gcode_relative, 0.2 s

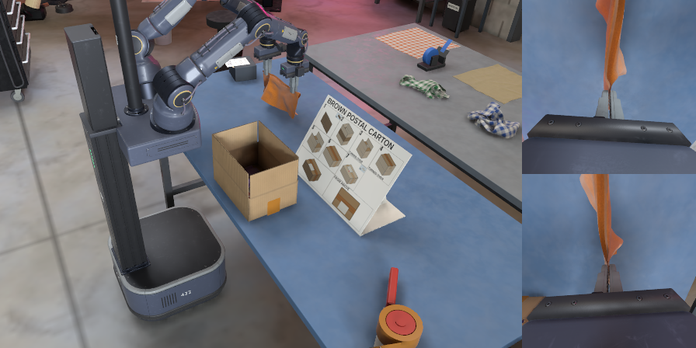R 597 -98 153, 0 0 -100, 100 8 0, 2. L 581 95 153, 0 0 -100, -100 -8 0, 3. Base. Camera -367 -1591 1083, 38 69 -61, 88 -47 1

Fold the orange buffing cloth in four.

T1 G91 G1 X-11.9 Y-1.1 Z12.9 A0.0 B0.0 C0.0 S3.6
T2 G91 G1 X-12.4 Y-1.2 Z12.9 A0.0 B0.0 C0.0 S4.1
